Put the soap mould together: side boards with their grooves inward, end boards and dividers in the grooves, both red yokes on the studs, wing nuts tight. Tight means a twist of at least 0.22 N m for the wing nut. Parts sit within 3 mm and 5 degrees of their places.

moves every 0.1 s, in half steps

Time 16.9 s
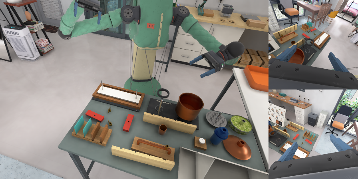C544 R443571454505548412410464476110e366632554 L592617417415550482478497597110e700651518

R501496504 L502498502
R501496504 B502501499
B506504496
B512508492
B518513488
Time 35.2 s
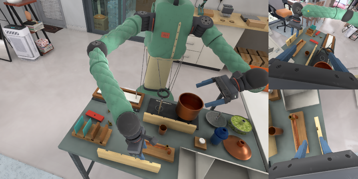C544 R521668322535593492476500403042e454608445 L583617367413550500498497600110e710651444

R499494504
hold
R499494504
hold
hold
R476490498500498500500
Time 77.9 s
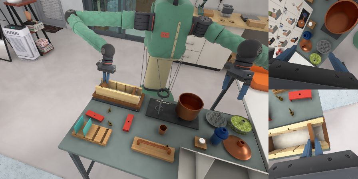C544 R461671442491594467404500528011e386604557 L629625379496594466497533594110e735620453

R504510503
hold
hold
R502500502502500500511
hold
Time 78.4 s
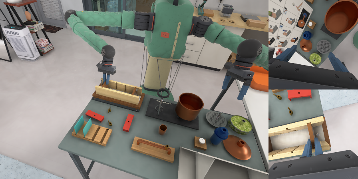C544 R461673442490594467404500528011e386604556 L629625380496594466497534594110e735620453

hold
hold
hold
hold
hold
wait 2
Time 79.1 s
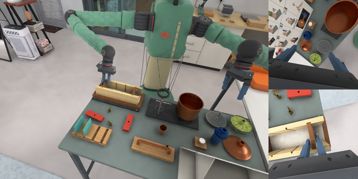C544 R461673442490594468404500528022e386604556 L629625379496594466497533594110e735620453

R502468502
R502438500500500500503
R499416494
R495412479
R486438451e503478456
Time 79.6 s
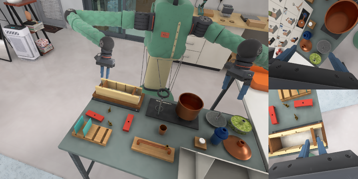C544 R460656439490594468404500528025e386602556 L629625380496594466497534594110e735620453

R477468423e505472438
R471492406e509472422
R470504402
R470506404
R469506406
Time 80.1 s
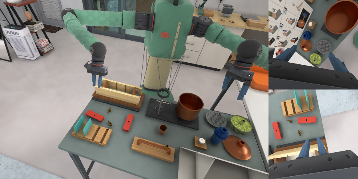C544 R452655416491594468404500528025e388596539 L629625379496594467497533594110e735620453

R470506404
R468508401e520484420
R468508401e524484417
R470506402e526490417
R470506404e528496420
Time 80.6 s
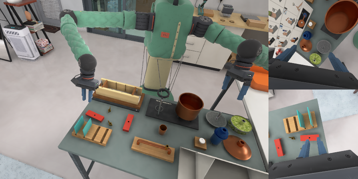C544 R442658386491594468404500528025e393593520 L629625379496594466497533594110e735620454

R468506401e533492416
R470508404498500500500e534498419
R473512410e536502421
R480524438e529510438
R489532468e522512455
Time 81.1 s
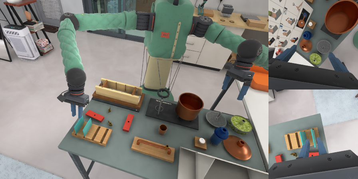C544 R435664364491594468404501528025e401592502 L629625379496594467497533594110e735619454

R496522489
hold
hold
hold
hold
hold
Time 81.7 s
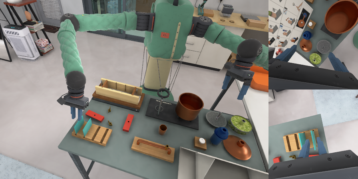C544 R435666363491594468404500528025e401593501 L629625380496594466497534594110e735620454

R502514500
R502528500
R502534502498502502500
R502528502
R504528503500500500500
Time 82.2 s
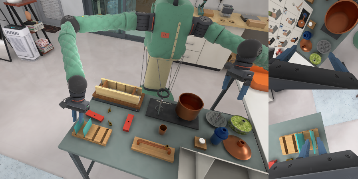C544 R435673363490594467404500529025e402596500 L629625379496594466497533594110e735620453

R504524503
R502514502
hold
hold
R502494502500500500475
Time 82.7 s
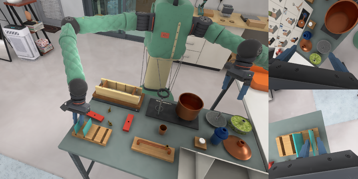C544 R435677363490594467404500529025e402597499 L629625379496594466497533594110e735620453

hold
hold
hold
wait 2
R504470503
R507444509
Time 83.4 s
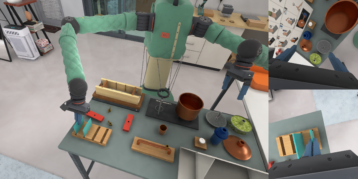C544 R435675363491594467404500529003e402597500 L629625379496594466497533594110e735620454

R521434532e496478510
R535446559
R546452577
R550462586
R552466586
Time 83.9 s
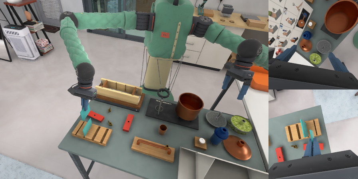C544 R444662378490594467404500529003e397593511 L629625380495594466497534594110e735619454

R554468588e485492538
R556466589
R554464586
R554466588
R552468588
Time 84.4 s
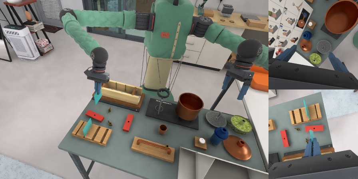C544 R458653401490594467404500529003e392592524 L629625380495594466497533594110e735620454

R554466588e491496529
R554466588e494496523
R554466588e494496521
R552470586e497498516
R545490571e499500508
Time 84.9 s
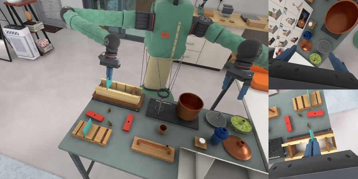C544 R472645424490594467404500529003e390592534 L629625380495594466497533594110e735619453

R534514552
R519530530
R509538516500498500500
R505526507
hold
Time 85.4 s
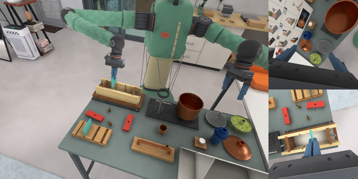C544 R476652432491594467404500528003e389594536 L629625379496594466497533594110e735620453

hold
hold
hold
R502500502
R502504502
R502504502
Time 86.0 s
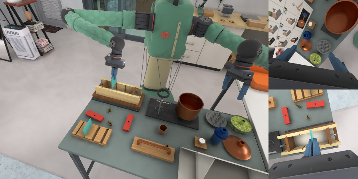C544 R477653432491594467404500528003e389595536 L629625379496594466497533594110e735620453

R502504502
R502502502
R504502503
R504504501
R502504500
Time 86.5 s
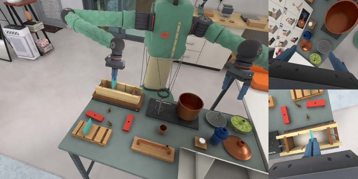C544 R477655432491594467404500528003e389595536 L629625380496594466497533594110e735620453

R502502502
hold
hold
hold
R502510500
R502524500
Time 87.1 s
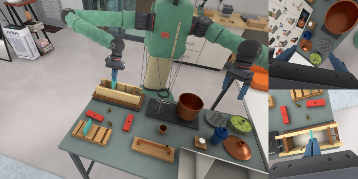C544 R477657432491594467404500528003e389596535 L629625380496594466497534594110e735620453

R502530502
R502528502
R502528502e502500486
R502530502
R502528502
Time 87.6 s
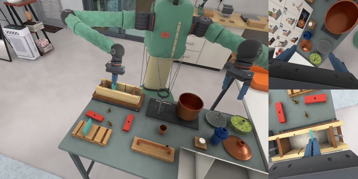C544 R477665432491594467404500528003e389597535 L629625379495594466497534594110e735619453

R502526502
R502518502
R502510502
hold
hold
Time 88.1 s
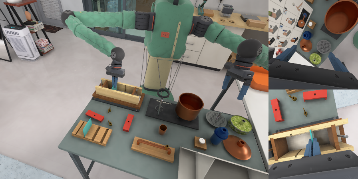C544 R477670432491594467404500528003e389598534 L629625380495594466497534594110e735619453

hold
R502500502500500500515
hold
hold
R502496500
hold
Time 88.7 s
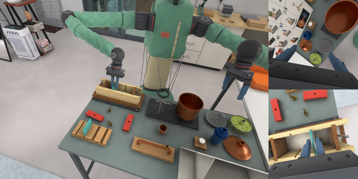C544 R477671432491594467404500528018e389598534 L629625379496594466497533594110e735619453

hold
hold
R502468502500500500506
R498442498
R490438476
R482452448e510478465
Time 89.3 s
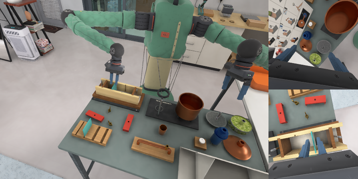C544 R476662430491594467404500528024e389597534 L629625380496594466497534594110e735619454

R472474424e512478453
R465492409e516486444
R462500404e519492438
R462500404e518488440
R462498404
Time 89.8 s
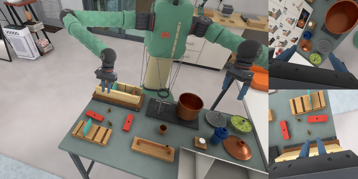C544 R466660406491594468404500528024e393593522 L629625379496594466497533594110e735620453

R463498406498502502500
R463500406
R464498404e528494432
R462500402e533492426
R462500402e535494427
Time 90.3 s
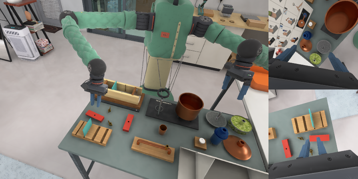C544 R455660379490594468404500529024e399591507 L629625379496594466497534594110e735619454

R463500406
R465502411
R476518439
R487530469
R496520489
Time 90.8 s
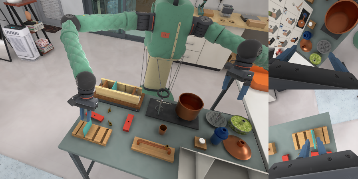C544 R447665360490594468404500529024e405592494 L629625379496594466497533594110e735619453

hold
hold
hold
R502514502
R500530502
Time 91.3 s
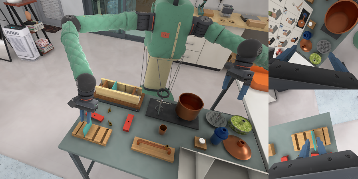C544 R447667359490594467404500529024e405593494 L629625380496594466497534594110e735619454

R499534504e509514483
R501530504e509512483
R502528502e512510480
R502524502
R502512502
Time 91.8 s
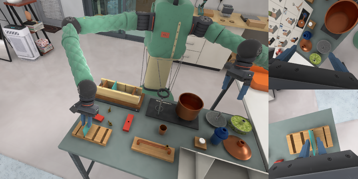C544 R446676360490594467404500529024e405595493 L629625380496594466497533594110e735619454

R502502502
hold
R502496502500500500476
hold
hold
hold
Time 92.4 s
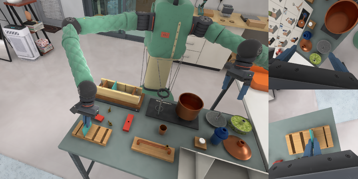C544 R446677360490594467404500529003e405596493 L629625379496594466497533594110e735619454

hold
hold
R504468503
R507442507
R523434532
R539444559
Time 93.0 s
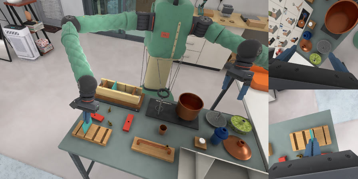C544 R448668362490594467404500529003e404593496 L629625379496594466497533594110e735619454

R550454574
R557462583e487488526
R559468583e490488523
R560466585e490492523
R559466585e490494523
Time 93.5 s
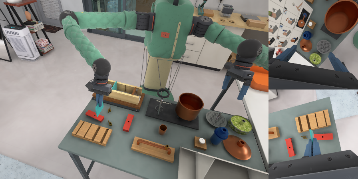C544 R463658383490594467404500529003e399590507 L629625379495594466497533594110e735619454

R558466587e493494519
R560466587e493496517
R559466585e496490513
R560468587
R560466587
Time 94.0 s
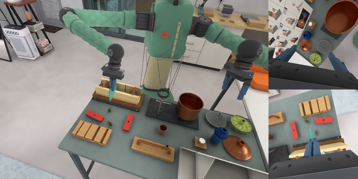C544 R478650406490594467404500529003e396588515 L629625380496594466497533594110e735620453

R560468587
R557472581e500490500
R547490569e503494494
R538510553e501498492
R525532533
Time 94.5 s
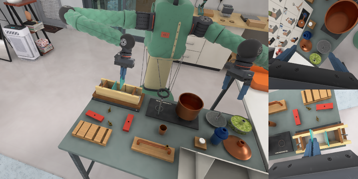C544 R491645424490594467404500529003e395587518 L629625380495594466497534594110e735620453

R512538514
R505526507500498498500
hold
R501496504500500500500
R502496502
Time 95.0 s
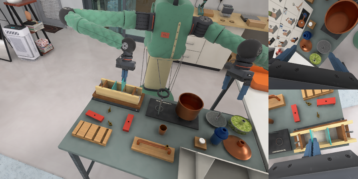C544 R493652427491594467404501528003e395589517 L629625379496594466497533594110e735620453

hold
R500502502
R500504502
R502504502
R502504502
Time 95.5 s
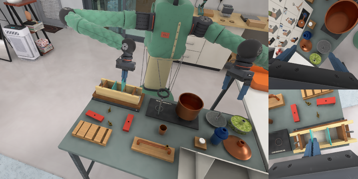C544 R493653427491594467404500528003e395589517 L629625379496594466497533594110e735620453

R502504502
R502504502
R502504502
R502504502
R502502502
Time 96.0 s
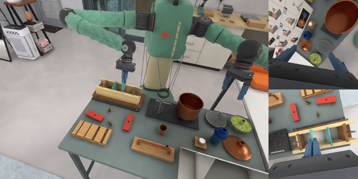C544 R493655427491594467404500528003e395590517 L629625379495594466497533594110e735620453

hold
hold
hold
R502510502
R502524502
R502530502
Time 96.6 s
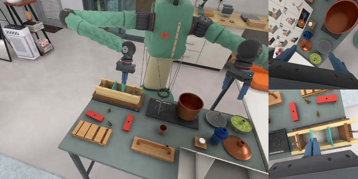C544 R493658427491594467404500528003e395591516 L629625380495594466497534594110e735620453

R500530502e504506487
R500530502
R502528502
R502528502
R502526500
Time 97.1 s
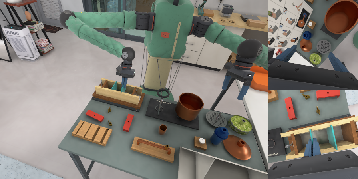C544 R493667427491594467404500528003e395594515 L629625379495594466497533594110e735619453

R502520500
R502510502
hold
R502498502
hold
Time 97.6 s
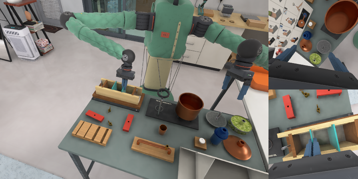C544 R493670427491594467404500528003e395595515 L629625380495594466497534594110e735619453

hold
R500498500500500502515
hold
hold
R502498502
hold
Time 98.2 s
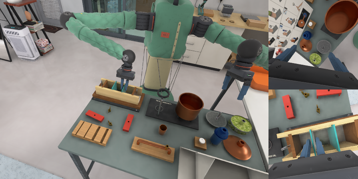C544 R493671427490594467404500528018e395595514 L629625379495594466497533594110e735619453

hold
hold
hold
R500466502500500500538
R501438496e505476495
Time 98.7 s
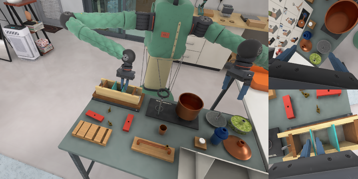C544 R493668427490594467404500528018e395594515 L629625379495594466497533594110e735619453

R507442469e513472472
R515462436500498500500e529476440
R519488410e535484423
R524502397e541490414
R523508390e548496409
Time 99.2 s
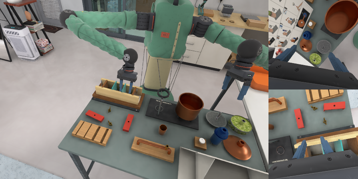C544 R496661409490594468404500527056e402588501 L629625379496594467497533594110e735620453

R522508392e549496413
R522512396e553504414
R521518398e555510416
R519538412e551516426
R513560437e543528440
